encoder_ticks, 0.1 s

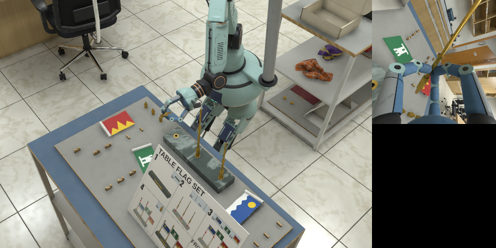R joints -37 15 139 49 -65 34, 467 159 1028, 95 -12 -29, 7 -81 58, 3, tips 0 -14 133, 6 5 133, -6 5 133. Torso joints 245. Base. Camera 1117 1021 2137, -45 -51 -73, -76 65 2
1632,2224,3632,2607,1311,2441,3,0,-14,133,6,5,133,-6,5,133,245,0,0,2048

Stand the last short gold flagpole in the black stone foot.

1572,2272,3639,2698,1177,2719,0,0,-3,126,-6,-4,122,7,-4,121,245,0,0,2048
